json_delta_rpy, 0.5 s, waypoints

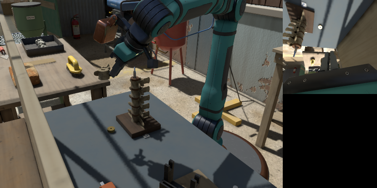R 579 129 283, 35 -47 -81, 80 60 0, 4. Camera 794 828 579, -36 -81 -46, -91 40 0

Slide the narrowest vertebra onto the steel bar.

{"arm": {"position": {"x": -69.4, "y": -30.6, "z": 27.2}, "rotation": {"roll": 0.4, "pitch": 0.6, "yaw": -36.9}, "grip": 0.00}}
